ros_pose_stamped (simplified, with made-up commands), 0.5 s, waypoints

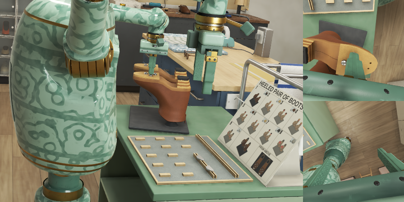R 319 -351 432, 0 0 -100, 0 -100 0, 110. L 294 528 244, -1 -1 -100, -100 7 1, 0. Base. Camera 84 -1454 702, 11 95 -28, 99 -8 10
right_pose: {position: {x: 0.3189, y: -0.3511, z: 0.4320}, orientation: {x: -1.000, y: -0.001, z: 0.000, w: 0.000}}
right_gripper: {position: 0.1100}
left_pose: {position: {x: 0.2937, y: 0.5281, z: 0.2441}, orientation: {x: 0.681, y: -0.732, z: -0.001, w: 0.008}}
left_gripper: {position: 0.0000}
base: {forward: 0.0000, left: 0.0000, turn_left: 0.000}

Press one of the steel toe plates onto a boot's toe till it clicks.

right_pose: {position: {x: 0.3189, y: -0.3517, z: 0.4319}, orientation: {x: -1.000, y: -0.001, z: 0.000, w: 0.000}}
left_pose: {position: {x: 0.2935, y: 0.5261, z: 0.2581}, orientation: {x: 0.684, y: -0.729, z: -0.001, w: 0.003}}
left_gripper: {position: 0.0002}
base: {forward: 0.0003, left: -0.0004, turn_left: 0.000}
